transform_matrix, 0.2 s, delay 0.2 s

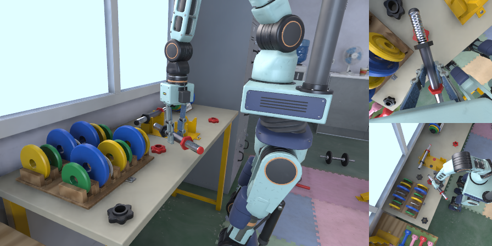R 307 147 84, 0 0 -100, -53 -85 0, 26. Base. Camera 25 828 377, 33 -89 -31, -93 -36 5
matrix: 0.847 -0.532 -0.004 0.307 -0.532 -0.847 -0.001 0.147 -0.003 0.003 -1.000 0.084; gripper: 0.026
base: 0.000 0.000 0.000

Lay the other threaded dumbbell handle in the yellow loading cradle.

matrix: 1.000 -0.004 -0.001 0.319 -0.004 -1.000 -0.004 0.085 -0.001 0.004 -1.000 0.101; gripper: 0.000
